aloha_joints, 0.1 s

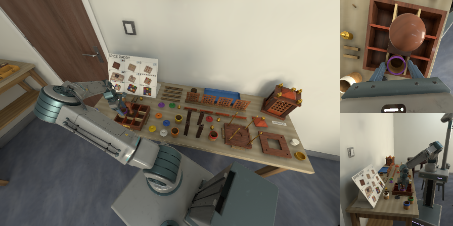R joints -18 60 -51 93 41 55 97, 564 -175 58, -15 -13 -98, -61 79 -1, 63. Torso joints 558. Base. Head -55 52. Camera -33 89 743, 36 -50 -79, -82 -58 0
[-0.312, 1.049, -0.897, 1.626, 0.724, 0.967, 1.692, 0.57, 0.558, 0.000, 0.000, 0.000, -0.953, 0.907]

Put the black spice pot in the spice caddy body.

[-0.316, 1.037, -0.905, 1.628, 0.716, 0.977, 1.694, 0.57, 0.559, 0.000, 0.000, 0.000, -0.953, 0.907]
